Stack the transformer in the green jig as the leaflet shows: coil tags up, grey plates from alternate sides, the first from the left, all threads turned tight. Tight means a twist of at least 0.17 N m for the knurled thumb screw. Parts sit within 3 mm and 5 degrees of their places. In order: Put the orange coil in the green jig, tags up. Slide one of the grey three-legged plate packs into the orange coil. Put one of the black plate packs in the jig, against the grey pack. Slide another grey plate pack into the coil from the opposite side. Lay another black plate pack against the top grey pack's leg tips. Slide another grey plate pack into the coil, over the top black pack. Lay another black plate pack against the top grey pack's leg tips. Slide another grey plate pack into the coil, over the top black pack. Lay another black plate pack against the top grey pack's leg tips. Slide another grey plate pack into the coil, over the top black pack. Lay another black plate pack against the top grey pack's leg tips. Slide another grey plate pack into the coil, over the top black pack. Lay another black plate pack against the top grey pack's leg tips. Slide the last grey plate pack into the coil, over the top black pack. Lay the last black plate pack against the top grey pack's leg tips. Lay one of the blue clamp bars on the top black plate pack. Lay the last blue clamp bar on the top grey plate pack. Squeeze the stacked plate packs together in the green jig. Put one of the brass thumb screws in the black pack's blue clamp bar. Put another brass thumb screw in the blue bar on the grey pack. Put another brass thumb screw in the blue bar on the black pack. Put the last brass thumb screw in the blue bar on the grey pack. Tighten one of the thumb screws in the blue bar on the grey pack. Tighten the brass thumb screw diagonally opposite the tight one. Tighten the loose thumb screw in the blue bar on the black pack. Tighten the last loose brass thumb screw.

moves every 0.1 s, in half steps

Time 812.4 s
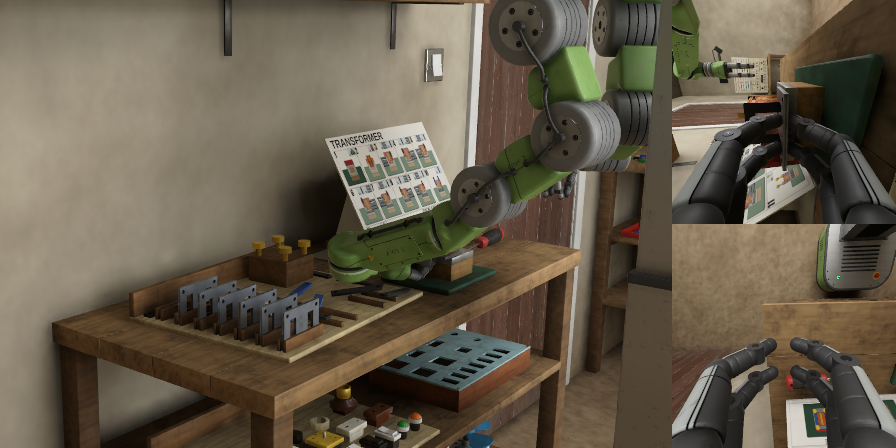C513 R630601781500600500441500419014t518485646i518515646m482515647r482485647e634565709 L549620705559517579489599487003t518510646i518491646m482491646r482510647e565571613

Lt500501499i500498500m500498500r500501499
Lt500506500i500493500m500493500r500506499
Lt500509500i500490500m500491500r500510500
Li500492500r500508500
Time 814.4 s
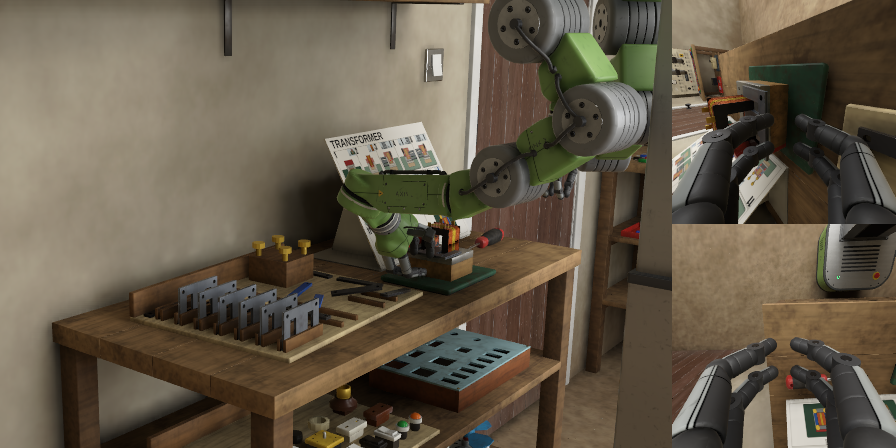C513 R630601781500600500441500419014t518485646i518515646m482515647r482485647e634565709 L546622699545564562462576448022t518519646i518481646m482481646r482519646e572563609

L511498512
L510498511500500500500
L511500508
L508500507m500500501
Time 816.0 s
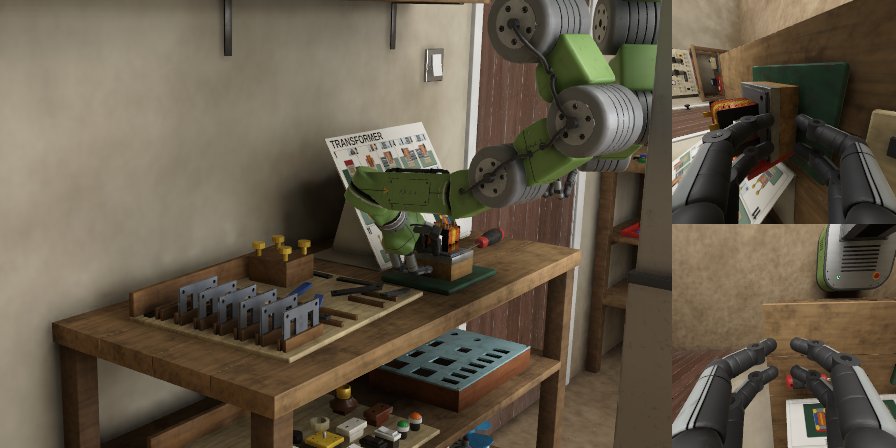C513 R630601781500600500441500419014t518485646i518515646m482515647r482485647e634565709 L549621703545565562462576448022t518519646i518481646m482481646r482519646e571563610

hold
L502500499
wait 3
Li500499501
hold
hold
L497494495t500501501i500498501m500498501r500501501
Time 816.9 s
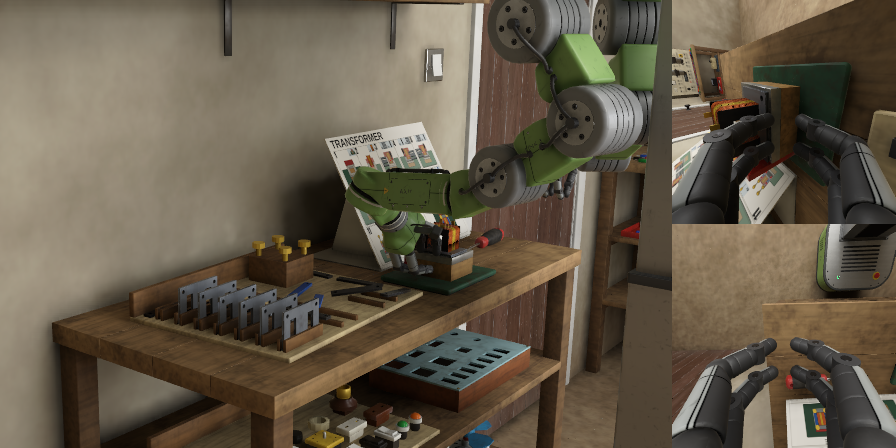C513 R630601781500600500441500419014t518485646i518515646m482515647r482485647e634565709 L549621703545564562462576448022t518519646i518481647m482481646r482519646e571563610

L495490489
L487486484497500504500i500499500m500499500
L480482479492500506500e501502497
L470478477485498510500e498504501
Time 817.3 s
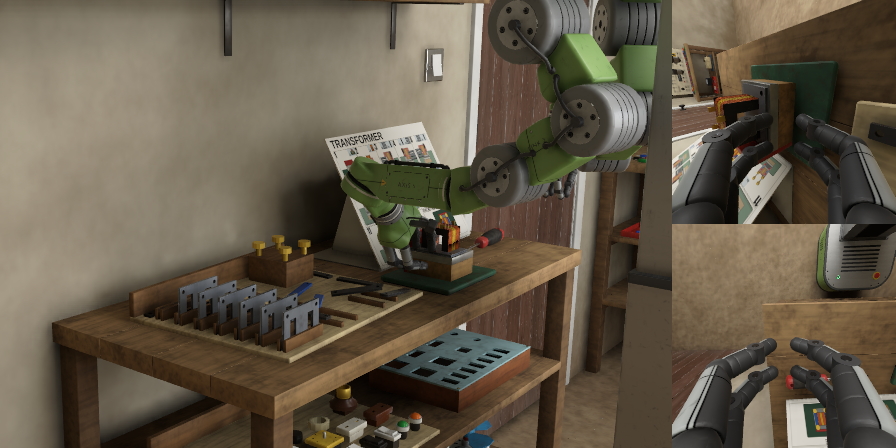C513 R630601781500600500441500419014t518485646i518515646m482515647r482485647e634565709 L545618700543569559460573445025t518520647i518480647m482480647r482520647e572563609

L462480479476496515500e493500508
L459484485469494518500e486498516
L456488489463494524500e481494525
L454490490461494525500e479486533
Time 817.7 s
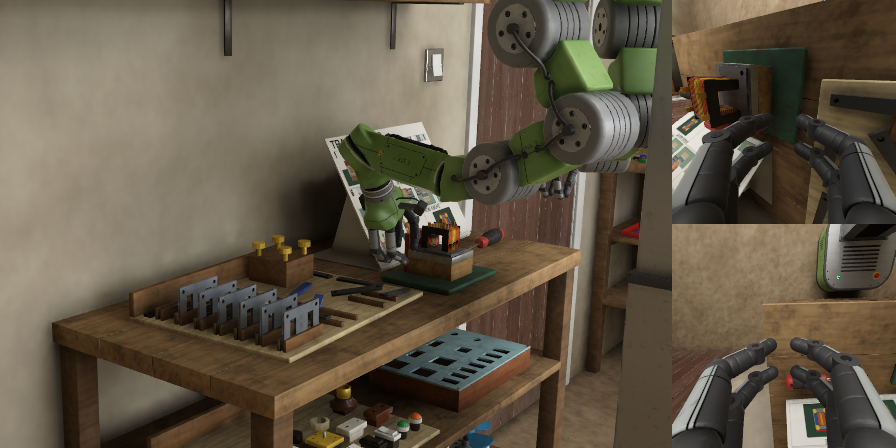C513 R630601781500600500441500419014t518485646i518515646m482515647r482485647e634566709 L535616696529586541453550427025t518520647i518480647m482480647r482520647e569562612

L455492492459492525500e477480539
L460502491459492525500e479482542
L462510492461494525500e480486544
L470516495464494523500e483492542
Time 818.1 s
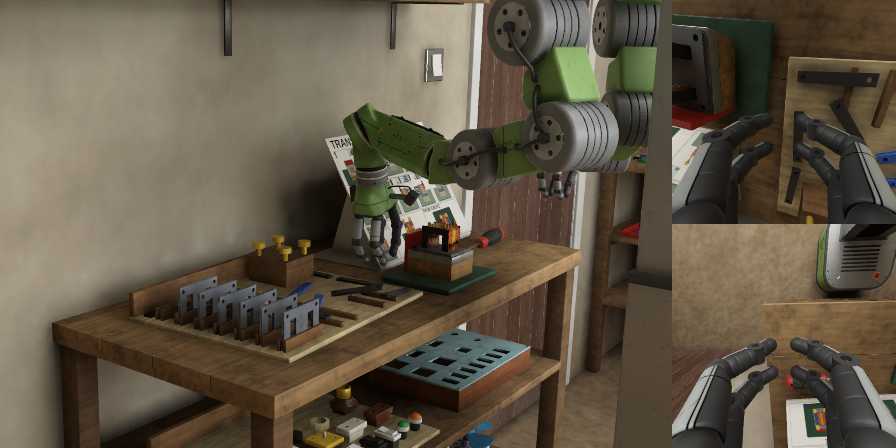C513 R630601781500600500441500419014t518485646i518515646m482515647r482485647e634566709 L525617694510598514451517414025t518520647i518480647m482480647r482520647e564559621

L479518495471494522500
L489516497479496515500
L495510498487498509500
L498506496
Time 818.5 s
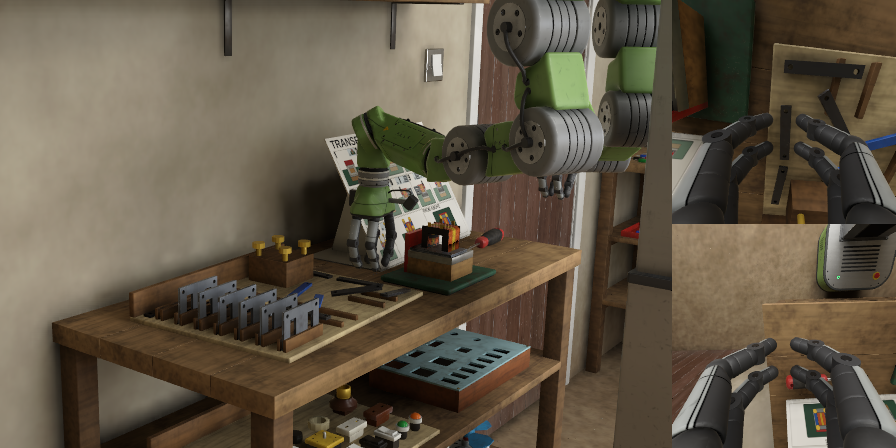C513 R630601781500600500441500419014t518485646i518515646m482515647r482485647e634566709 L523621694500600500453500412025t518520647i518480647m482480647r482520647e563558628

L501502497499500503500
hold
L501498497
hold
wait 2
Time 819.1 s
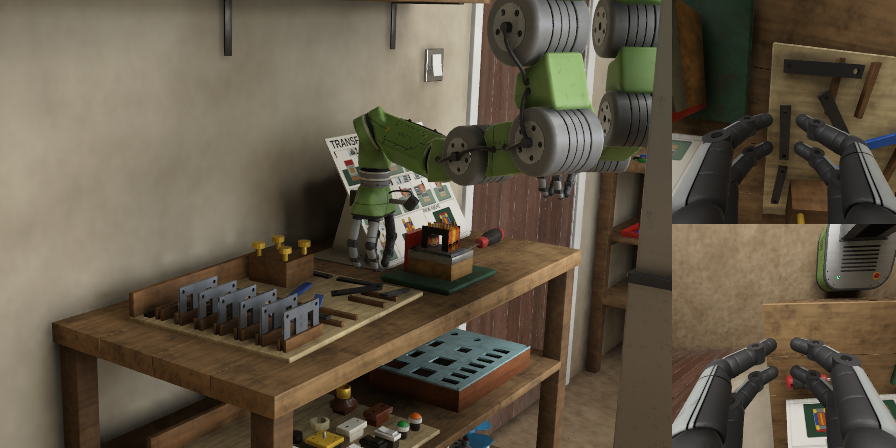C513 R630601781500600500441500419014t518485646i518515646m482515647r482485647e634566709 L523621694500600500453500412025t518520647i518480647m482480647r482520647e563558628

L500504496
L500510496
L500516496
L500518496502500499500
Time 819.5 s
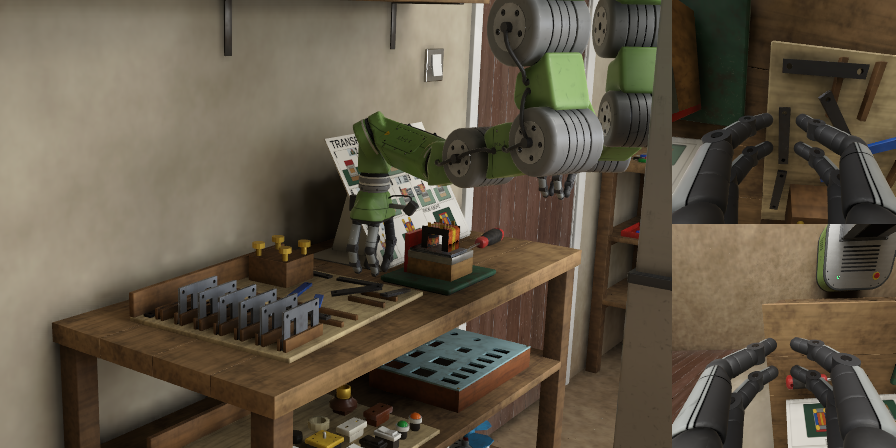C513 R630601781500600500441500419014t518485646i518515646m482515647r482485647e634566709 L523624693500600500453500412025t518520647i518480647m482480647r482520647e563559628

L500522496
L500524496
L498520496
L499514498
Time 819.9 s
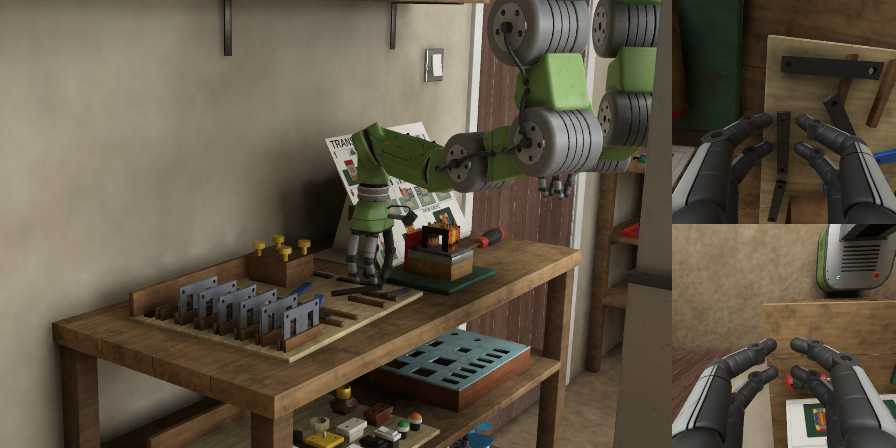C513 R630601781500600500441500419014t518485646i518515646m482515647r482485647e634566709 L522629693500600500453500412025t518520647i518480647m482480647r482520647e563561627

L501510497
L501506497
hold
hold
Lt500494500i500506500m500505500r500494500
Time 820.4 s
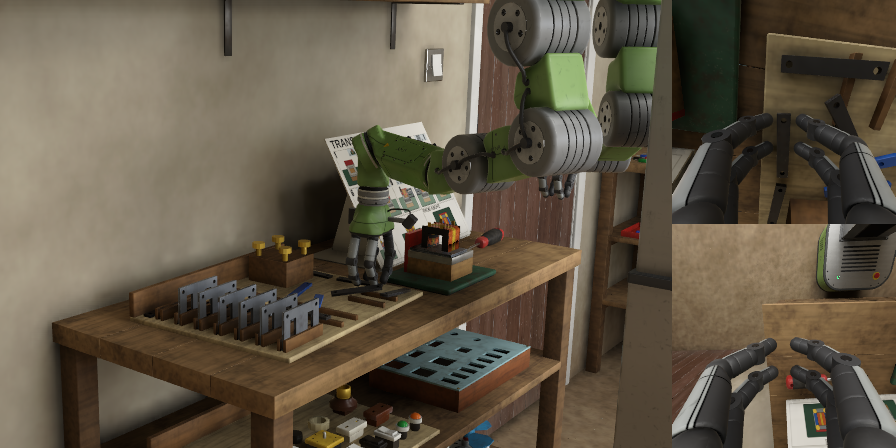C513 R630601781500600500441500419014t518485646i518515646m482515647r482485647e634566709 L522629693500600500453500412025t518520647i518480647m482480647r482520647e563561627

hold
Lt500494500i500506500m500505500r500494500
Lt500494500i500506500m500505500r500494500
Lt500494500i500506500m500505500r500494500
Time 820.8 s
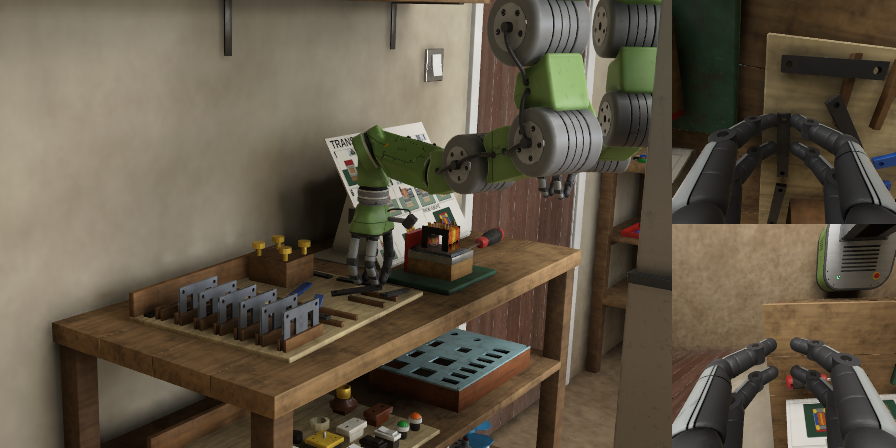C513 R630601781500600500441500419014t518485646i518515646m482515647r482485647e634566709 L522629693500600500453500412012t518513647i518486647m482485647r482514647e563561627

Lt500499500i500501500m500505500r500494500
Lt500494497i500508497m500507497r500493497
Lt500492496i500511495m500509496r500491495
hold
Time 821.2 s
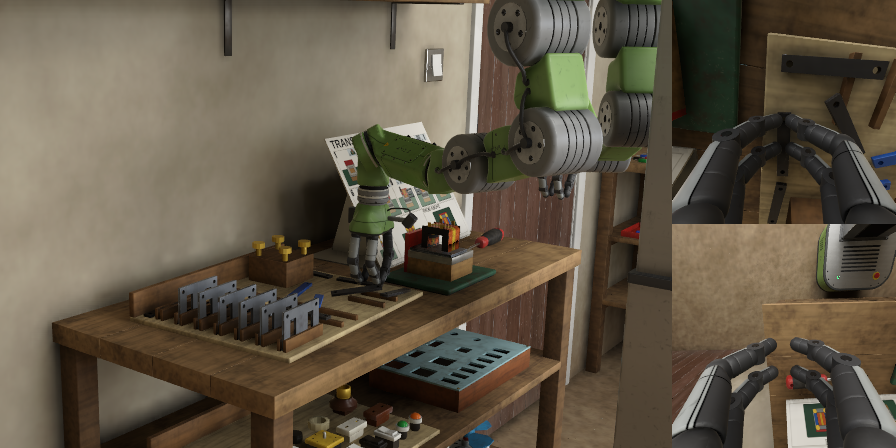C513 R630601781500600500441500419014t518485646i518515646m482515647r482485647e634566709 L522629693500600501453500412001t518507645i518490646m482490646r482510646e563561627

Lm500506497r500493497
Lt500496499i500508497m500508497r500491497
Lt500495498i500510496m500509496r500490496
Lt500494497i500511495m500510495r500488495
L501502497t500493497i500513494m500512495r500487494
L501496497
L503484496t500491496i500515493m500514494r500485493
L503470496i500516492m500515492r500483492
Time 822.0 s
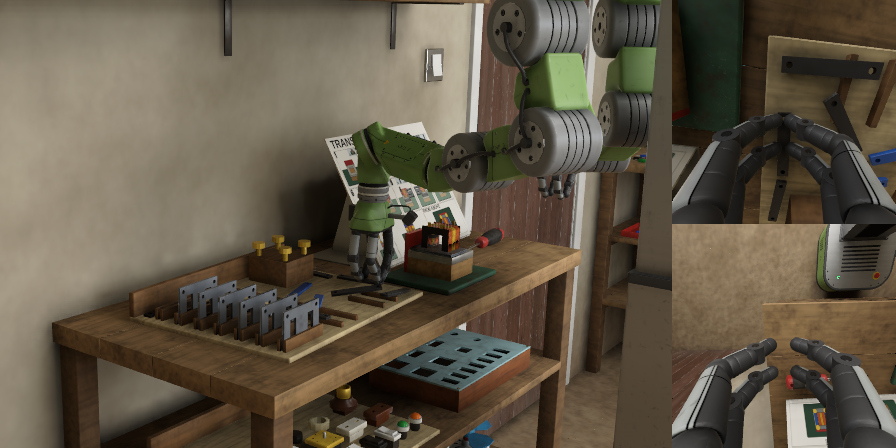C513 R630601781500600500441500419014t518485646i518515646m482515647r482485647e634566709 L522627693500600500453500412001t518507645i518490646m482490646r482510646e563561627

L509456500t500490495i500518492m500517492r500482491
L518446504499502498500t500489494i500519491m500518491r500481490
L534440509499504498500t500488494i500520490m500519491r500479490
L550440515499504498500t500487494i500521489m500520490r500478489e513484504
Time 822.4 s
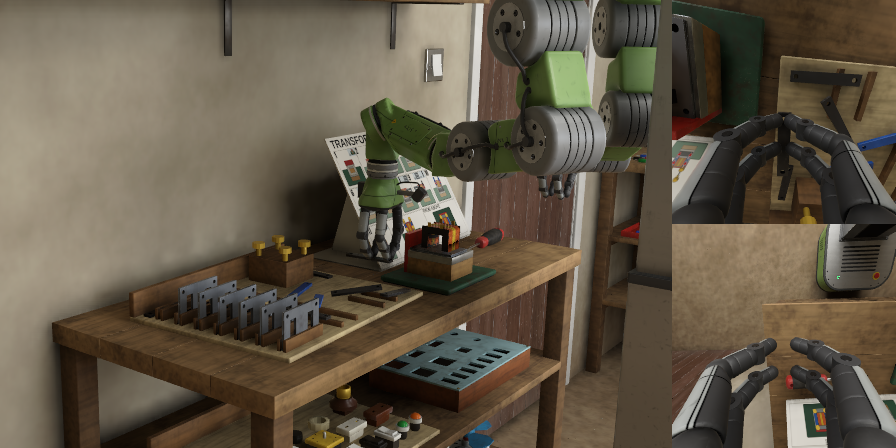C513 R630601781500600500441500419014t518485646i518515646m482515647r482485647e634566709 L528615695500600500451500413000t518507645i518491646m482490646r482510646e564556627

Re500498500 L565440518499504498500t500486493i500522488m500521489r500477488e515496508
Re500496500 L577444523499504498500t500485492i500523487m500523488r500476487e517500511
L583450525499506498500i500524487m500524487r500475486e517492516
L585454526499506498500t500484491i500525486m500525486r500474485e518486518
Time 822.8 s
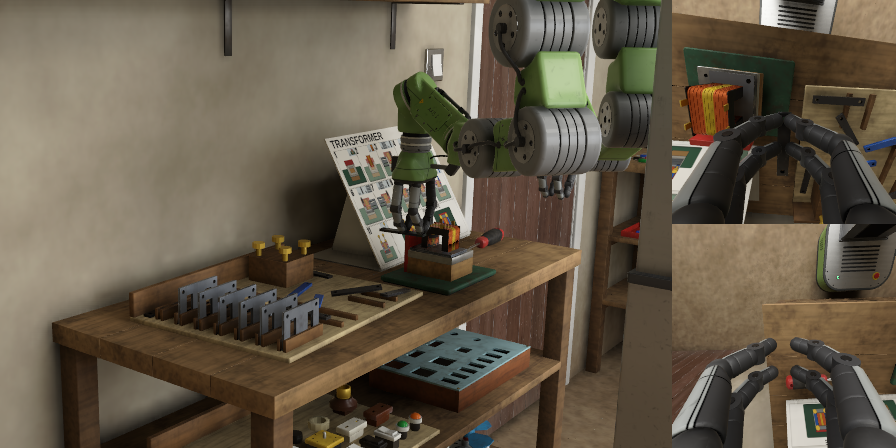C513 R630601781500600500441500419014t518485646i518515646m482515647r482485647e634565709 L545603701501600500448500415000t518507645i518491646m482490646r482509646e568555628

L586454528499506498500t500483491i500526485m500526485r500473484e518484522
L589458529498506496500t500482490i500527484m500527484r500472483e518484527
L589462529t500481489i500529483m500528483r500471482e519482528
L589468529499504498500e522482529
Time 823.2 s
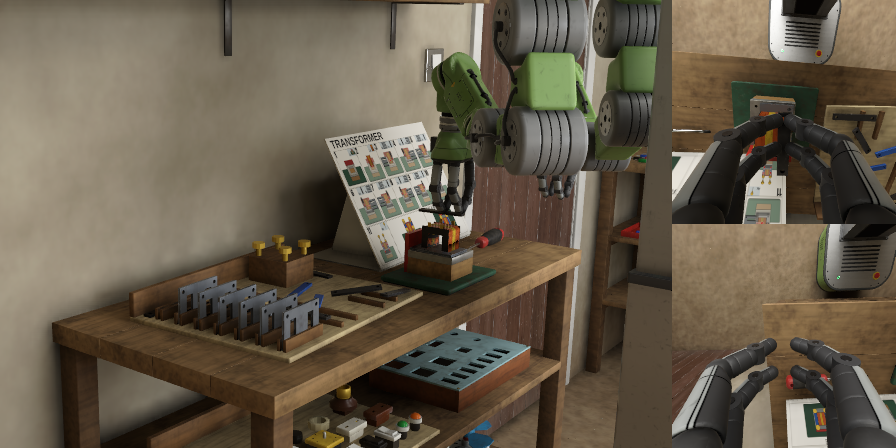C513 R630601781500600500441500419014t518485646i518515646m482515647r482485647e634565709 L565595708502600499445500417000t518507645i518491646m482490646r482509646e573552633

L587480530499506498500
L577500528499506498500
L559524524501506497500
L536548518501506497500
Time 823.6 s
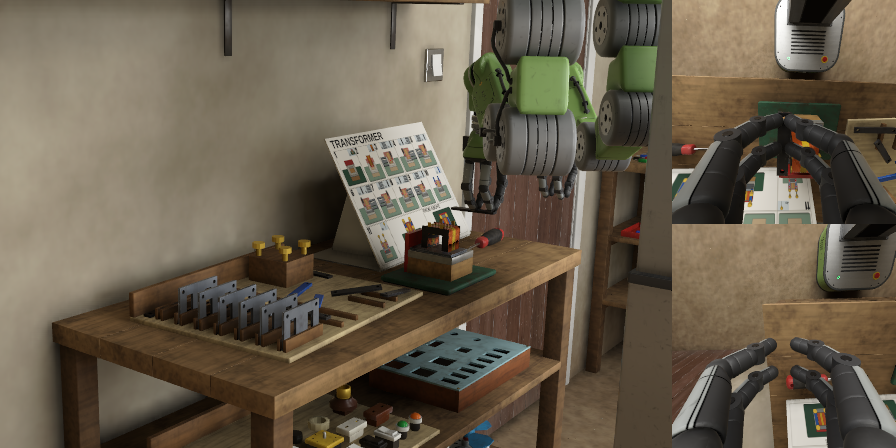C513 R630601781500600500441500419014t518485646i518515646m482515647r482485647e634565709 L580597714502600498441499419000t518507645i518491646m482490646r482509646e577551639

L512562510
L490568503501504497500
L481558498
L482540496502502499500
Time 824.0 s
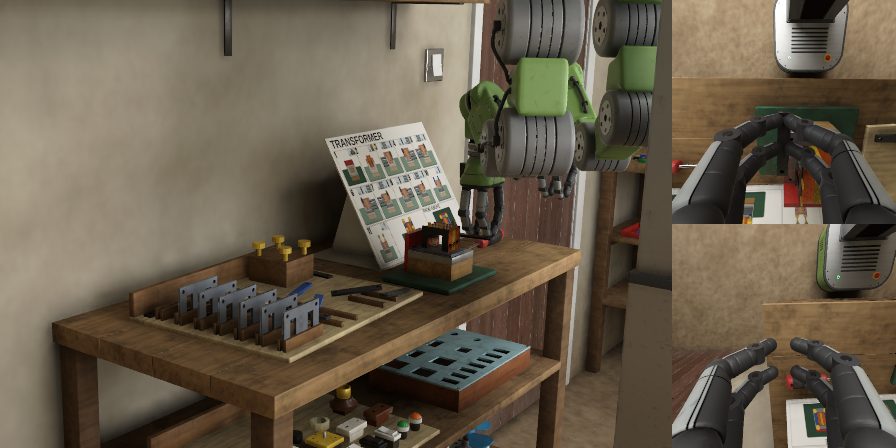C513 R630601781500600500441500419014t518485646i518515646m482515647r482485647e634565709 L578611715504600497439500421000t518507645i518491646m482490646r482509646e577557640

L489522497
L495508496
hold
hold
hold
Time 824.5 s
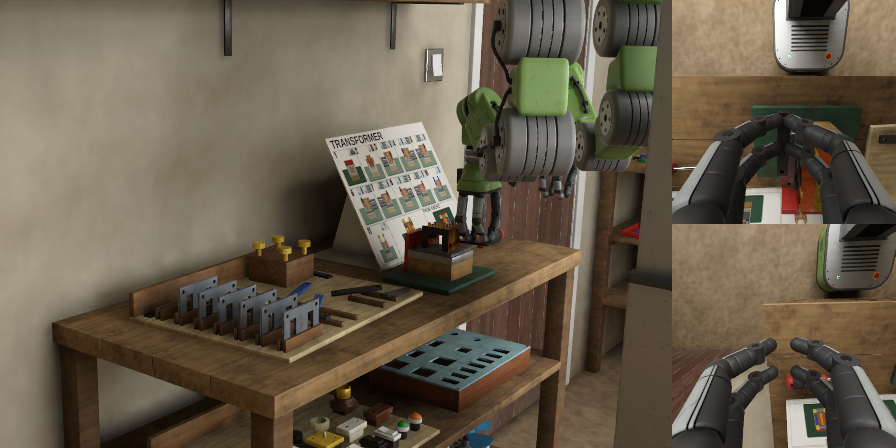C513 R630601781500600500441500419014t518485646i518515646m482515647r482485647e634565709 L577613715503600498439500421000t518507645i518491646m482491646r482509646e577559640

hold
L500500496502500499500
L497500495504498498500
L496502493505498497500
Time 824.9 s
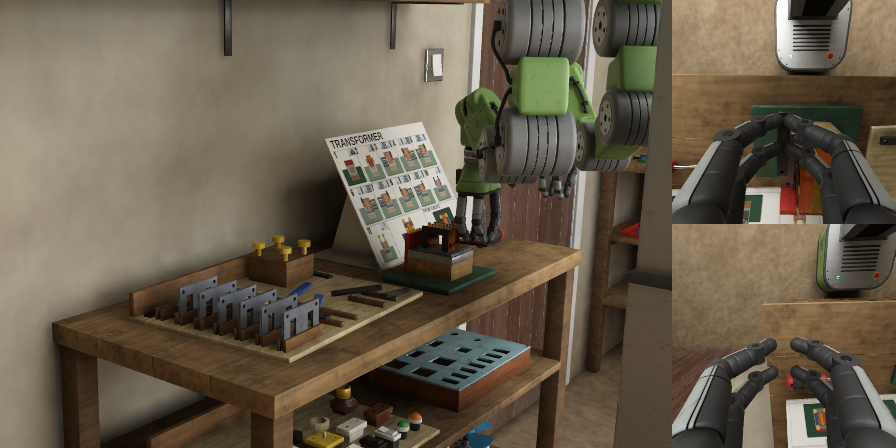C513 R630601781500600500441500419014t518485646i518515646m482515647r482485647e634565709 L577613715505600499439502420000t518507645i518491646m482491646r482509646e576560639

L496504493505498497500
L496506493506496499500
L496506493506496499500
L499504494
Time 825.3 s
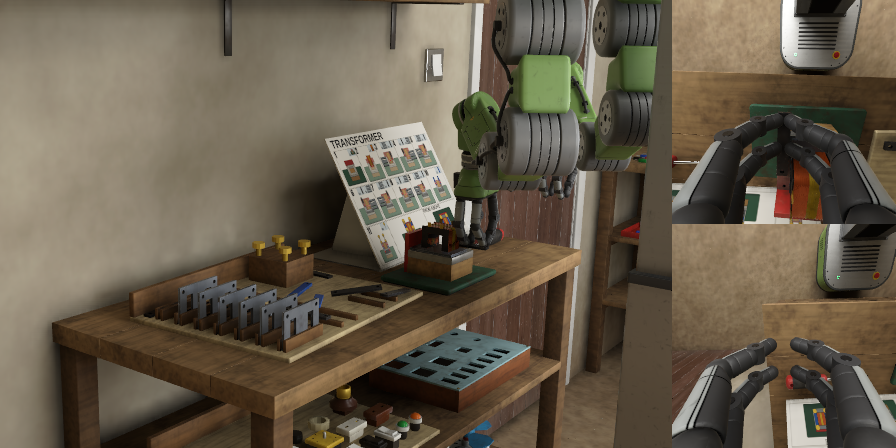C513 R630601781500600500441500419014t518485646i518515646m482515647r482485647e634565709 L576614714506600503441506419000t518507645i518491646m482491646r482509646e576562635

L500502496
L501502497
hold
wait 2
Lt500483491i500525485m500525485r500474485
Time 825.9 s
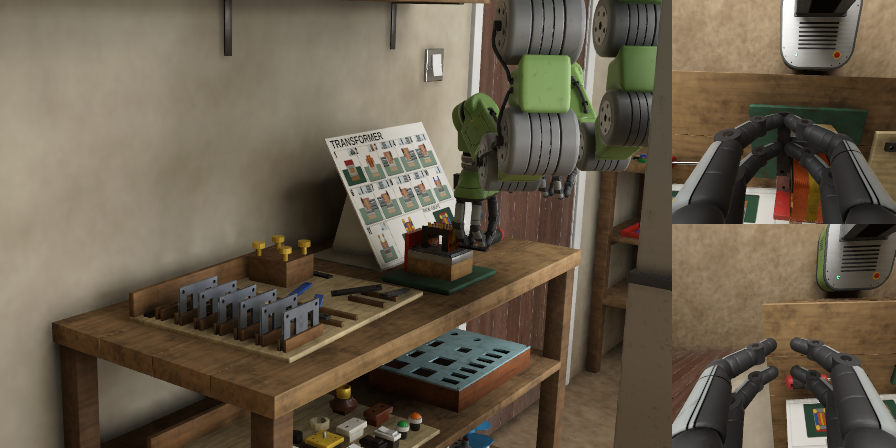C513 R630601781500600500441500419014t518485646i518515646m482515647r482485647e634565709 L576615714506600504441506419000t518507645i518491646m482491646r482509646e576562635

Lt500494496i500513493m500513493r500487493
Lt500506500i500497499m500498499r500503499
Lt500510501i500491501m500492501r500509501
Lt500511502i500489502m500490502r500509501
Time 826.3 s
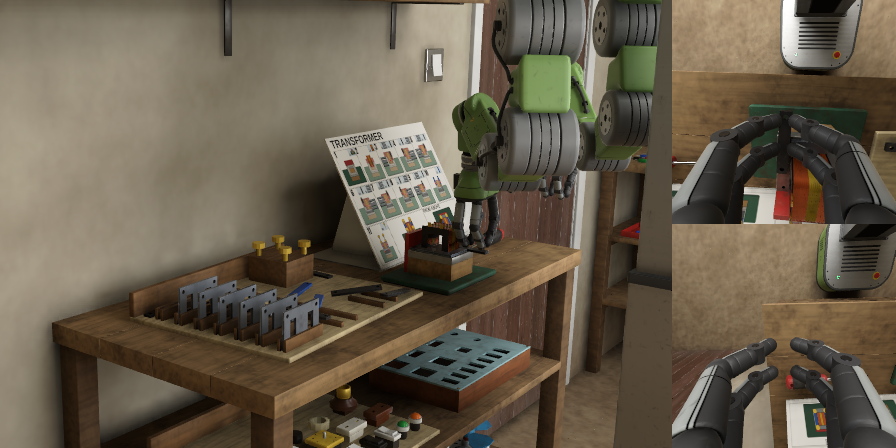C513 R630601781500600500441500419014t518485646i518515646m482515647r482485647e634565709 L576615714506600504441506419012t518514646i518487645m482487646r482514646e576562635

Lt500506501i500492502
Lt500501500m500497500r500502500
Li500499500
L502498495
L505498493
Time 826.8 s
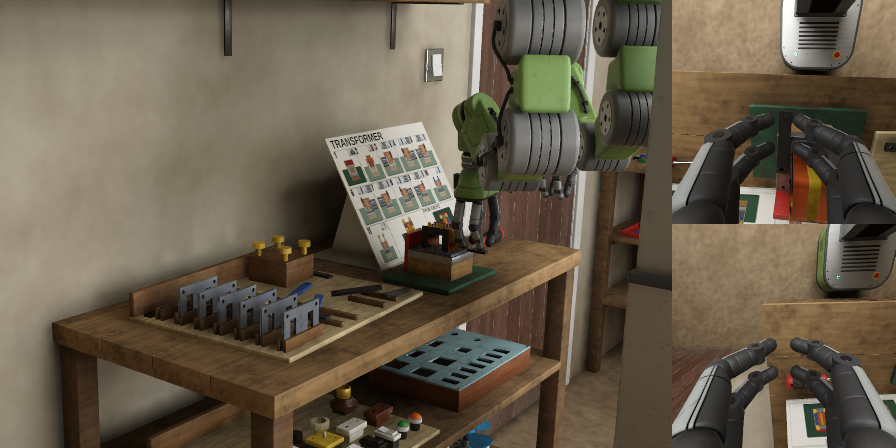C513 R630601781500600500441500419014t518485646i518515646m482515647r482485647e634565709 L576615714506600504441506419020t518518646i518482647m482482646r482518646e576562635

L512496489498500501500
L522496482497500504500
L530498476497502504500
L536500470496502506500
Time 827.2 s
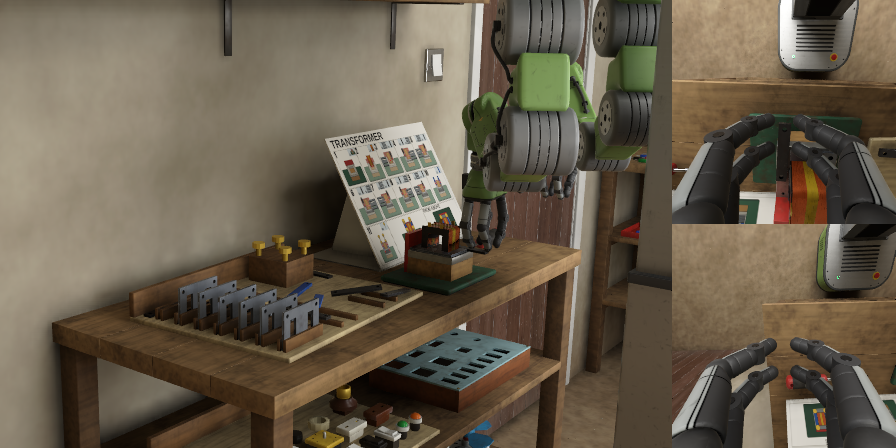C513 R630601781500600500441500419014t518485646i518515646m482515647r482485647e634565709 L580614710504600502441504420020t518517646i518482647m482482646r482517646e578562632

L536504470
L530506476497500504500
L520508483
L509506491498500501500
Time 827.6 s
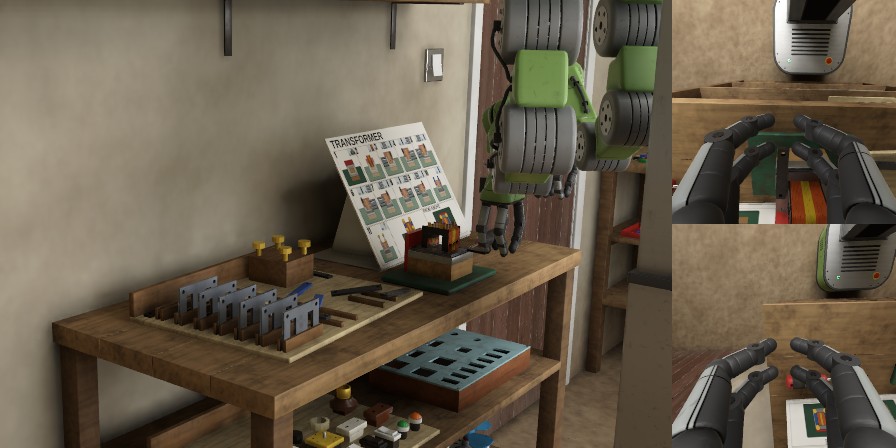C513 R630601781500600500441500419014t518485646i518515646m482515647r482485647e634565709 L587616705500600500440501420020t518517646i518482647m482482646r482517646e580562629

L504504495
hold
L501500497
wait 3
Lt500496500i500505500m500504500r500496500
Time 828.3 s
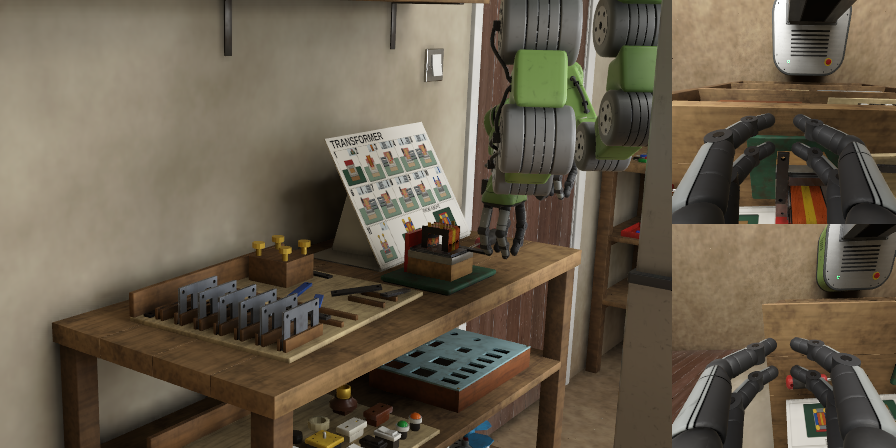C513 R630601781500600500441500419014t518485646i518515646m482515647r482485647e634565709 L587616705500600500440500420020t518517646i518482647m482482646r482517646e580562629

hold
Lt500496500i500505500r500496500
Lt500496500i500505500m500504500r500496500
Lt500496500i500505500m500504500r500496500
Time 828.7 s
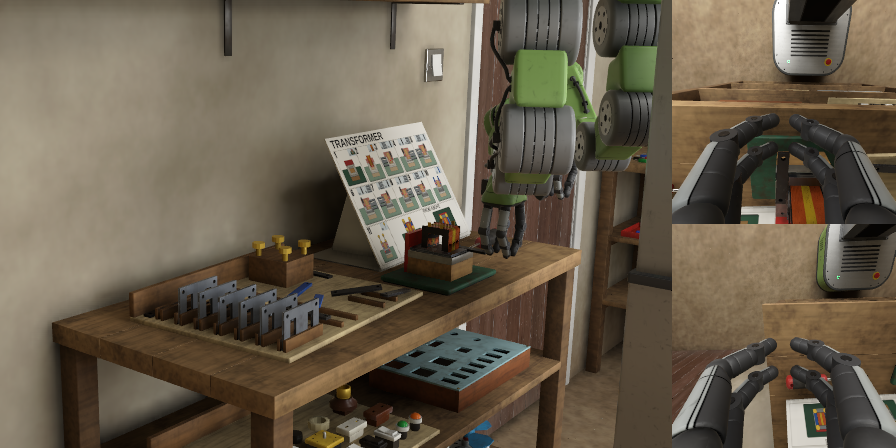C513 R630601781500600500441500419014t518485646i518515646m482515647r482485647e634565709 L587616705500600500440500420009t518512646i518488647m482486646r482513646e580562629

Lt500496500i500505500m500504500r500496500
Lt500496500i500505500m500504500r500496500
Lt500496500i500505500m500504500r500496500
Lt500496500m500504500r500495500
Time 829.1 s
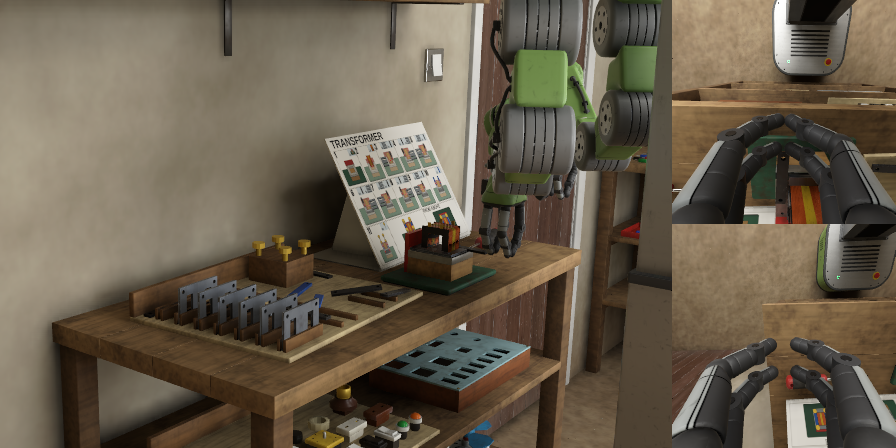C513 R630601781500600500441500419014t518485646i518515646m482515647r482485647e634565709 L587616705500600500440500420000t518507647i518493647m482491646r482508646e580562629

Lm500504500r500496500
L499500498t500498499i500504498m500502499r500498499
Lt500495498i500508497m500505498r500495498
L496500500m500505498
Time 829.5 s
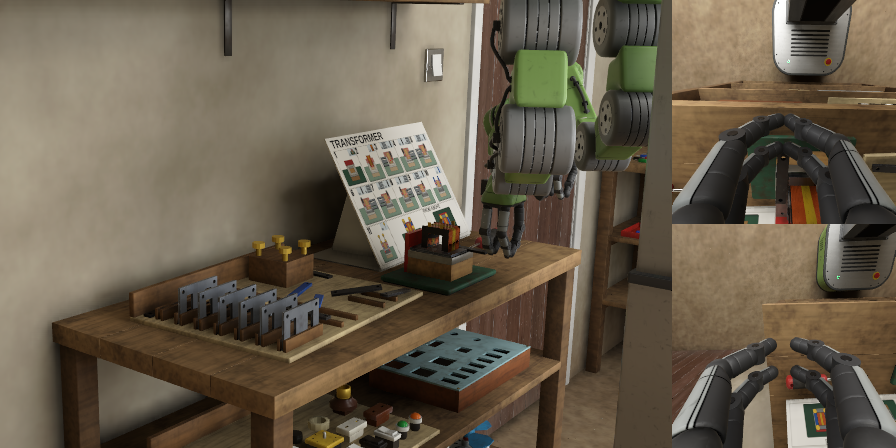C513 R630601781500600500441500419014t518485646i518515646m482515647r482485647e634565709 L587617705500600500440500420000t518506647i518494647m482493646r482506647e580562629

L492500502r500495498
L490500503
L491500505
L493498504501500502500t500496498
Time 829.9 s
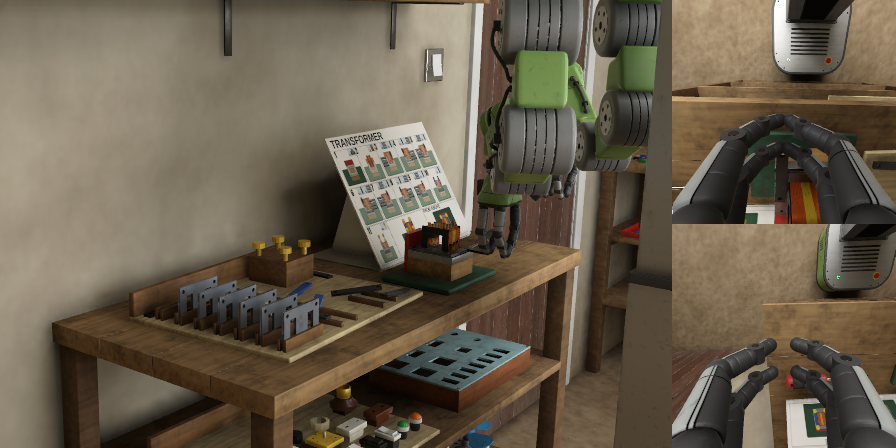C513 R630601781500600500441500419014t518485646i518515646m482515647r482485647e634565709 L585617707501600500440500420000t518506647i518494647m482493646r482506647e579562630

L493498504
L491500505t500497498i500506497
L490500503
L491498505
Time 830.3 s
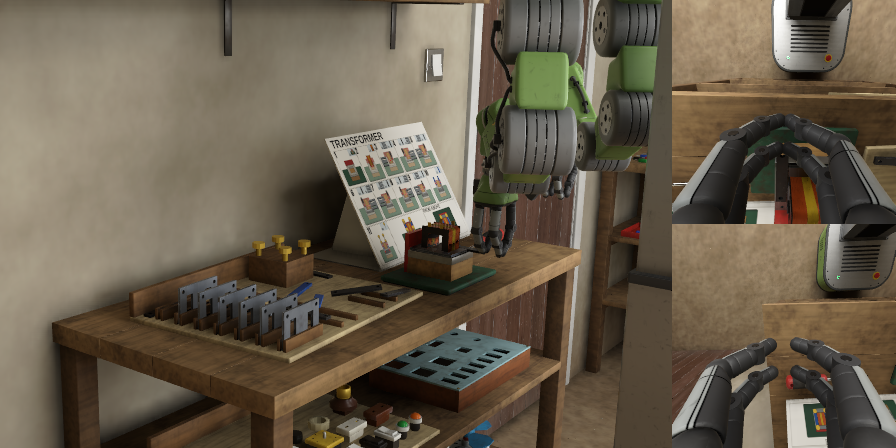C513 R630601781500600500441500419014t518485646i518515646m482515647r482485647e634565709 L583617708500600500441500420000t518507647i518494647m482493646r482506647e579562631

L491498505
L491498505
L493500504
L491500505t500497498m500504498
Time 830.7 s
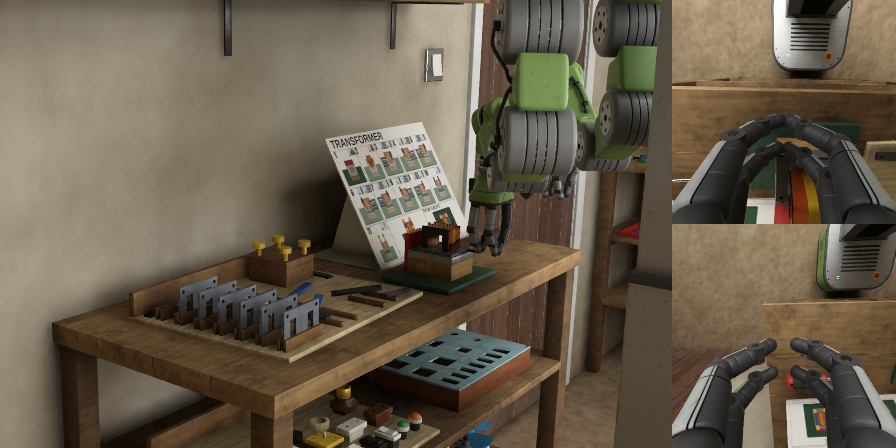C513 R630601781500600500441500419014t518485646i518515646m482515647r482485647e634565709 L581617710500600500440500420000t518507647i518494647m482493646r482506647e579562633

L491498505i500505498
L491498505r500496498
L491500505
L493500504
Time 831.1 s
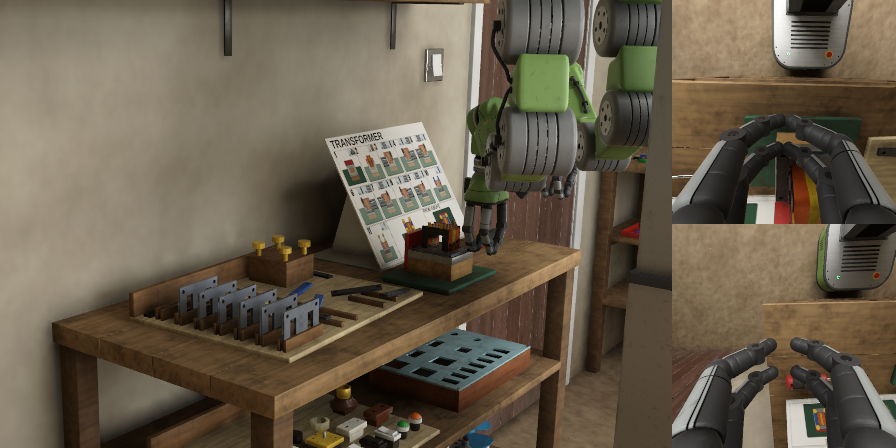C513 R630601781500600500441500419014t518485646i518515646m482515647r482485647e634565709 L579617711500600500441500420000t518507646i518495647m482493646r482506646e578562634

L493498504t500497499
L492498502i500504498
L494498501
L496498502
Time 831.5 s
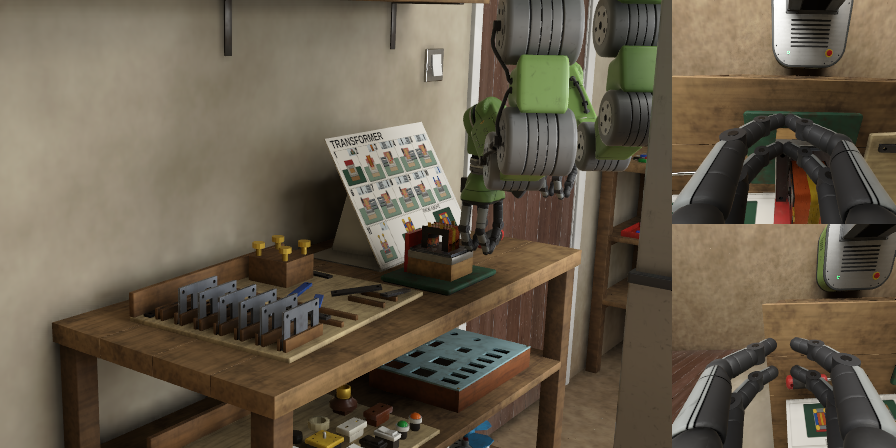C513 R630601781500600500441500419014t518485646i518515646m482515647r482485647e634565709 L578617712500600500441500420000t518507646i518495647m482493646r482506646e578562635

hold
hold
L499500498
Lm500503498
hold
Lt500498498r500497498
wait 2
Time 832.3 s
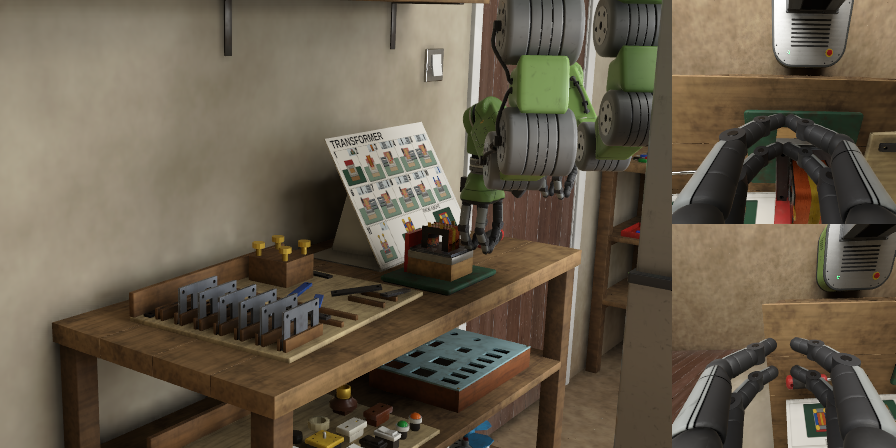C513 R630601781500600500441500419014t518485646i518515646m482515647r482485647e634565709 L578617713500600500441500420000t518508646i518495646m482493645r482506646e578562636

R492494497500502500500 L502496495m500503499
R481488494500506500500 L507492492t500497499
R461484491500512500500 L511486481
R440480488500518500500 L506482468
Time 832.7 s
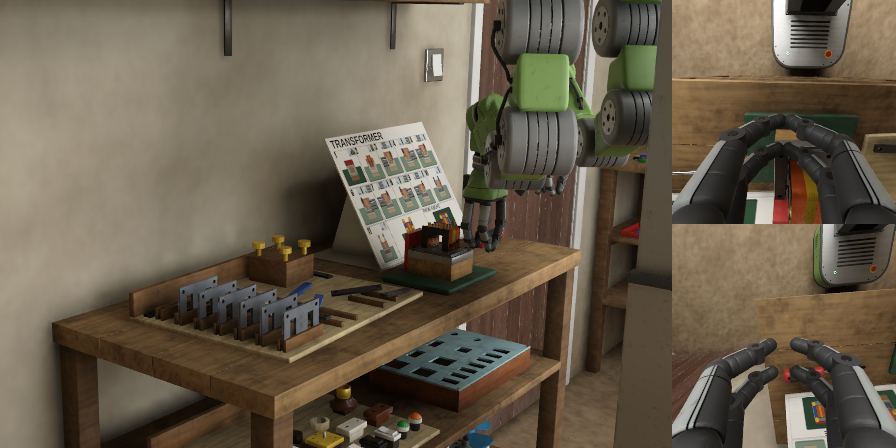C513 R624599781500600500436500424014t518485646i518515646m482515647r482485647e633563708 L579615710500600500441500420000t518508646i518495646m482493646r482506646e578561634

R420480480500520500500 L492480454
R404482475500524500500 L474482441i500503498
R397486470500524500500 L449486436
R397490465501522502500 L425490437
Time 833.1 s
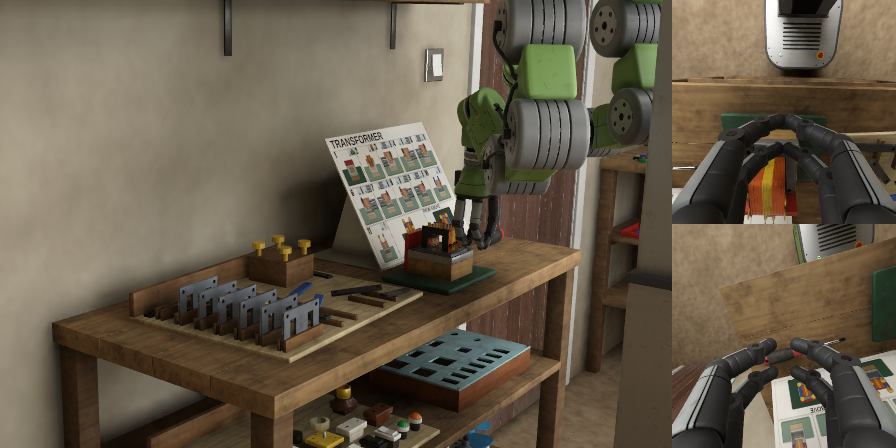C513 R603596775501600500423501436014t518485646i518515646m482515647r482485647e628558707 L571611698500600501440500420000t518507646i518494646m482493646r482506646e577561623

R400494459501520502500 L411492445
R402496454499520503500 L406492452t500498499
R406496445499518503500 L401492456e486506485
R412498437501518502500e480496483 L399492460e486508494
